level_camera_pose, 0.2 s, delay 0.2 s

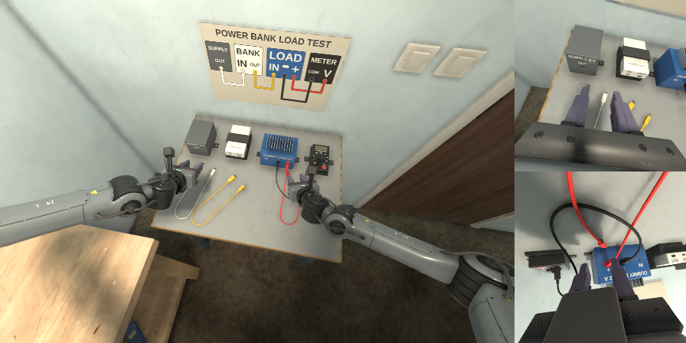R 145 741 361, -10 63 77, -99 0 -13, 36. L -220 659 371, 14 65 75, 98 0 -19, 36. Base. Head 0 62. Camera 808, 0 88 47, 100 0 0
R536685340490563577401500487036 L445665343514565575598500481036 B500500500 E500500

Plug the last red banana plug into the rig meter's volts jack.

R536692342479563575404500473024
